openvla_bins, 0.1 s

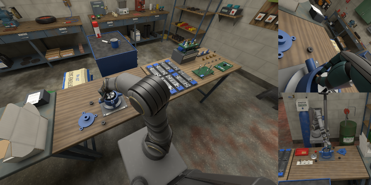R -248 34 672, 0 63 78, -83 -44 35, 6, tips 13 26 105, 13 53 105, 5 36 63. Base. Camera 660, 0 -63 -78

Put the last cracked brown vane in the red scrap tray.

128 131 131 128 128 128 16 128 128 128 128 128 128 128 128 128 128 128 128
